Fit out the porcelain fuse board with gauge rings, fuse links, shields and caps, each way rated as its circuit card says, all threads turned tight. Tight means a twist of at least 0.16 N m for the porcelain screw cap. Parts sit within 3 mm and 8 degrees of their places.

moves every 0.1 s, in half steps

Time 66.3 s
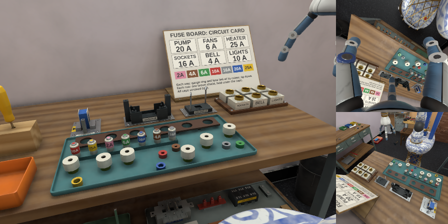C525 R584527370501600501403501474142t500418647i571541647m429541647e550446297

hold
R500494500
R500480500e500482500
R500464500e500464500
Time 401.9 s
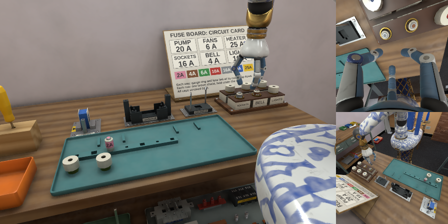C525 R570560436500600501587500450048t500468647i527516647m473516646e541461368

R402500436500448500500
R402500436500448500500
R404500438498448500500e474476438
R404500438498448500500e475482442
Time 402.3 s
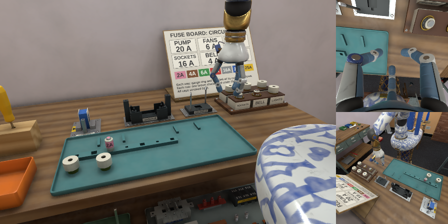C525 R549560423500600501599500486048t500468647i527516647m473516646e535454354

R402500438498448500500
R404498438498448500500
R406498439500448500500
R404500440500448502500
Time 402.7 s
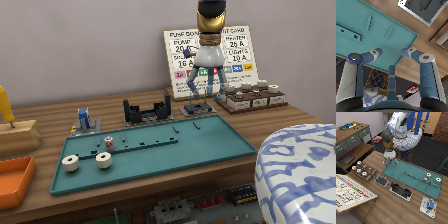C525 R528560410501600501597499524048t500468647i527516647m473516646e531451343

R404500438498448502500
R404498438498448500500
R404498440500450500500e481504459
R404500440500450500500e479508462
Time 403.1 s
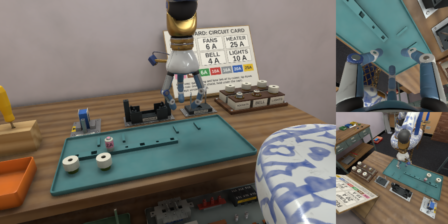C525 R510560399501600500584499555048t500468647i527516647m473516646e528450334

R404500440498448502500e483508469
R404500440498452502500
R404500440500458502500
R404502440500460500500
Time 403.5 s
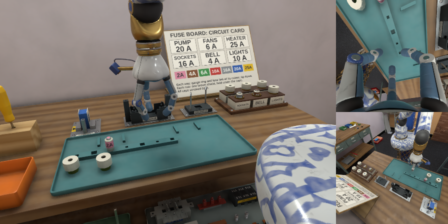C525 R490560386500600500560500580048t500468647i527516647m473516646e524452327

R404506440500460500500
R404512440498454502500
R404518440498448502500
R419526451498442502500
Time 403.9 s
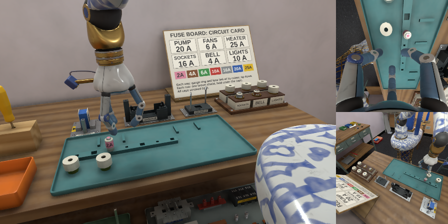C525 R467563372501600500526500596048t500468647i527516647m473516646e518458324

R438534463500438502500
R462536478501448504500
R483530489498466502500
R495522497498482502500
